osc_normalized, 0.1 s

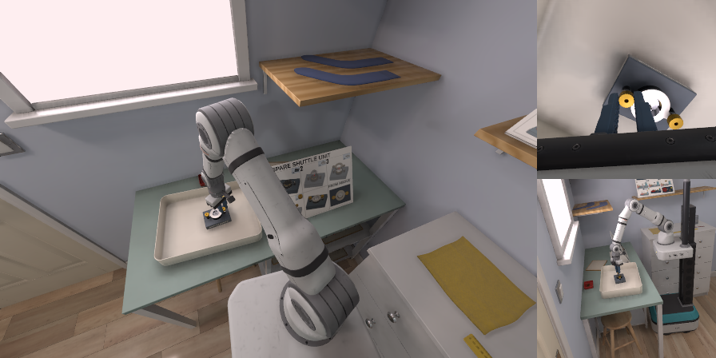R 536 219 71, 0 0 -100, -67 75 0, 18. Base. Head -14 48. Camera 0 131 828, 65 -16 -74, -24 -97 0

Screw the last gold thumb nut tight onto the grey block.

[0.000, 0.000, 0.000, 0.000, 0.000, 0.000, 0.39, 0.000, 0.000, 0.000, 0.000, 0.000]
